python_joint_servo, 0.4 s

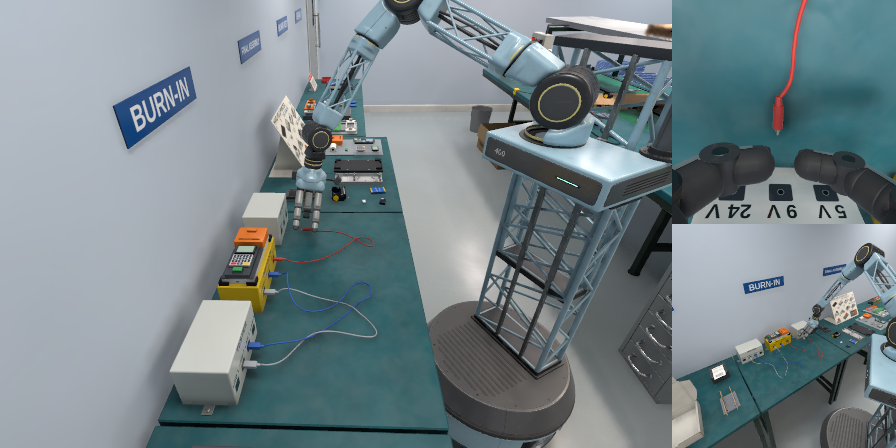R joints 63 60 29 100 -47 22 -71, 613 -437 74, 19 1 -98, 40 91 8, 13, tips 0 -19 158, 30 123 159, 0 18 160, -30 125 157. Torso joints 660. Base. Camera 990 620 756, -35 -76 -55, -90 43 -2
arm.servo_j([1.094, 1.050, 0.502, 1.750, -0.826, 0.386, -1.231])
arm.gripper.move(0.013)
arm.move_thumb(0.000, -0.019, 0.158)
arm.move_index(0.030, 0.123, 0.159)
arm.move_middle(0.000, 0.018, 0.160)
arm.move_ring(-0.030, 0.125, 0.157)
torso.move(0.660)
base.move(0.000, 0.000, 0.000)

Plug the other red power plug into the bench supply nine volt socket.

arm.servo_j([1.059, 1.090, 0.432, 1.761, -0.858, 0.306, -1.198])
arm.move_thumb(0.000, -0.020, 0.158)
arm.move_index(0.030, 0.125, 0.157)
arm.move_middle(0.000, 0.017, 0.160)
